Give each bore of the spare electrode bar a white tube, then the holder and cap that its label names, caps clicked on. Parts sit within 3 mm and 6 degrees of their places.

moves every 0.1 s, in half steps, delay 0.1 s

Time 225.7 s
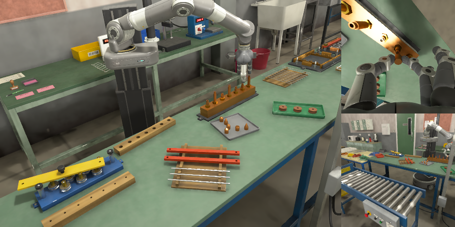C530 R597666628503600501526498596013t500481675i530594676m500517677r470595676e515551594

R492514503
R498516501
R502518499e505516496
R499518498e506518495
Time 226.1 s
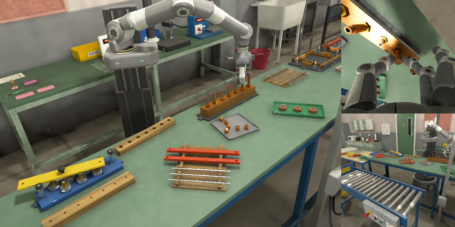C530 R596669629504600501526498596013t500481675i530594676m500517677r470595676e515551594

R497512500
hold
hold
R496500501
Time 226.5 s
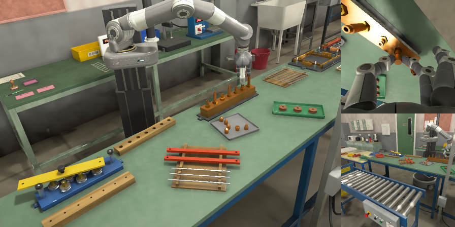C530 R597670629504600501526498596013t500481675i530594676m500517677r470595676e515553593

R496490501
R498490501
hold
R498500501
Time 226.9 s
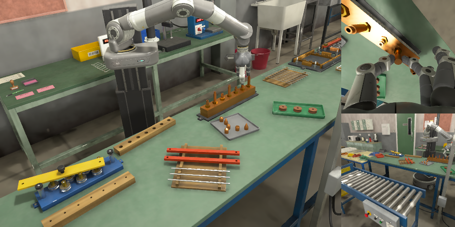C530 R596669629504600501526498596013t500481675i530594676m500517677r470595676e515551593

R500504500
R500512500
R500516500
R497512500
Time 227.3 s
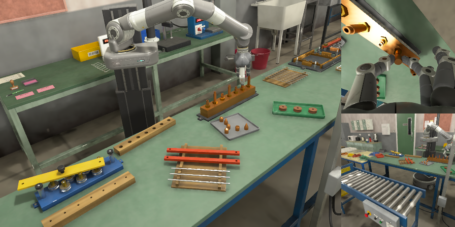C530 R596670629504600501526498596013t500481675i530594676m500517677r470595676e515552593

hold
hold
R500502500
R500492500
